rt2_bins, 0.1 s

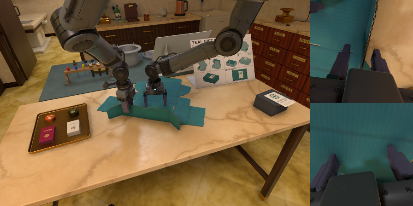R 420 -84 815, 0 0 -100, -66 -75 0, 94. L 452 74 860, 4 -7 -100, -49 87 -8, 42. Base. Camera -209 485 1402, 61 -55 -57, -69 -72 -4

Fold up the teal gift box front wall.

0 128 128 128 128 128 128 0 128 129 127 130 131 128 250 128 128 128
